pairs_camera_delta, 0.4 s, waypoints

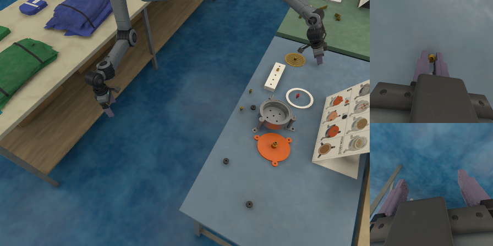R -402 -85 1283, 16 60 78, -10 -78 62, 94. L 804 -371 1389, 50 54 67, -19 83 -53, 13. Base. Camera 1041, -5 -54 -84

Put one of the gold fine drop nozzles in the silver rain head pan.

R: position x=+0 y=+0 z=+0 | L: position x=-38 y=+15 z=-56 rotation rx=-0.2 ry=-0.9 rz=-1.6 grip=-13 | base forward=+0 left=+0 turn_left=+0.0
